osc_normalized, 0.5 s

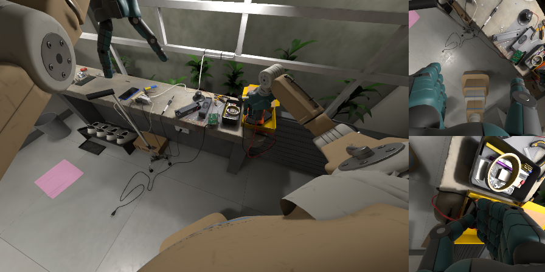R 524 -546 106, 21 -16 -96, 90 -36 26, 5, tips 0 -20 180, 43 11 183, 14 11 183, -14 11 183, -43 11 183. L 657 -32 435, 1 0 -100, 0 -100 0, 156, tips 0 97 180, 43 -93 183, 14 -93 183, -14 -93 183, -43 -93 183. Camera 101 -37 634, 57 -26 -78, -42 -91 0

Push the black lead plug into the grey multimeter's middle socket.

[-0.016, 0.006, 0.018, 0.000, 0.000, 0.000, 0.85, 0.000, -0.035, 0.008, 0.000, 0.029, 0.005, 0.000, 0.029, 0.005, 0.000, 0.027, 0.005, 0.000, 0.029, 0.005, 0.008, -0.004, 0.001, -0.005, -0.008, 0.000, -1.00, 0.000, 0.000, 0.000, 0.000, 0.000, 0.000, 0.000, 0.000, 0.000, 0.000, 0.000, 0.000, 0.000, 0.000, 0.000]
